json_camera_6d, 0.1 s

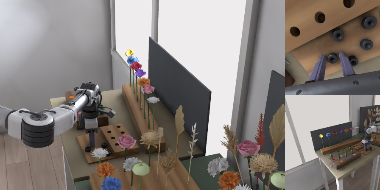R -203 187 1638, -1 89 45, 15 45 -88, 32. Camera 927, 1 -89 -45
{"arm": {"position": [-0.203, 0.187, 1.638], "rotation": [0.988, -0.061, 0.139, 0.152, 0.448, -0.881], "gripper": 0.032}}

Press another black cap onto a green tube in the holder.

{"arm": {"position": [-0.203, 0.187, 1.638], "rotation": [0.988, -0.061, 0.139, 0.152, 0.447, -0.881], "gripper": 0.000}}
